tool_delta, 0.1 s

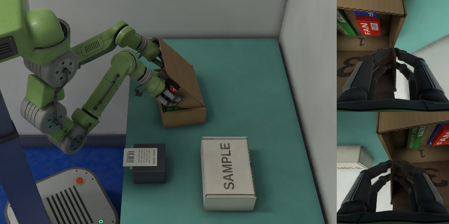R 35 1220 1187, 72 70 1, -2 1 100, 0, tips 18 -7 146, 18 7 146, -18 6 146, -18 -7 146. L 5 1218 1400, 67 70 26, -30 -7 95, 0, tips 18 6 147, 18 -7 146, -18 -7 146, -18 7 146. Base. Camera 1355, 0 74 68, 100 0 0

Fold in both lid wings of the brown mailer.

R500500499500500500500t500513494i500483492m500482491r500518490 L500500499500500500500t500485492i500518491m500518491r500482491 B500500500
